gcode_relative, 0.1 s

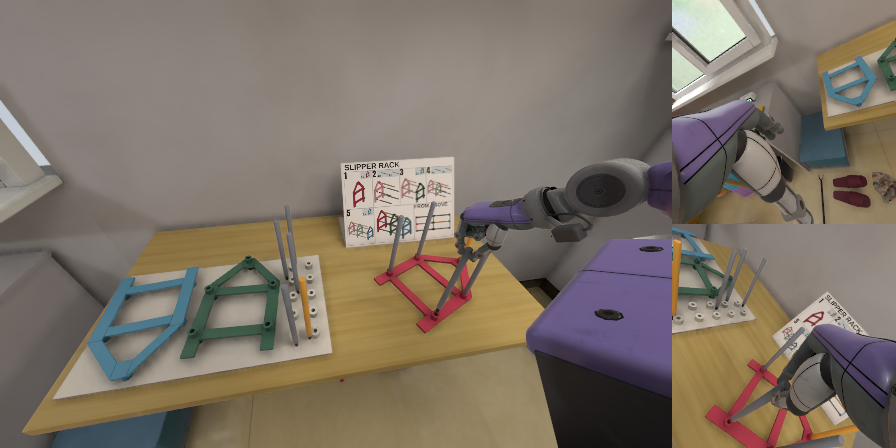R 279 -461 250, 4 0 -100, 100 8 4, 2, tips 15 34 124, 16 57 126, 6 45 62, -10 42 56. L 295 456 366, 0 0 -100, -100 0 0, 96, tips 15 12 123, 21 -106 124, 4 -106 125, -13 -107 122. Base. Head -34 38. Camera 139 -48 591, 65 -44 -62, -56 -83 0

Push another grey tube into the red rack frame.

T1 G91 G1 X-0.6 Y0.5 Z-0.9 A0.0 B0.0 C0.0 S0.0
